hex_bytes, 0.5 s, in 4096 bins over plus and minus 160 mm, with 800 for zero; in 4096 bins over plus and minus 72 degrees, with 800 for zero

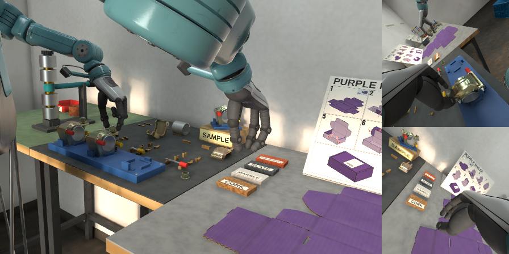R 117 189 605, 0 100 0, 82 0 58, 17, tips 15 31 124, 21 62 126, 4 63 125. L -211 240 890, 0 100 0, -88 0 48, 15, tips 15 -26 124, 15 -68 125, 7 -43 74. Base. Camera 335, 1 25 97, 100 -6 0

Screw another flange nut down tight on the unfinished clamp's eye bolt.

800800800800800800D22800800800800800800800800800800800800800800800F457FB7B2800808863802800800800800800800
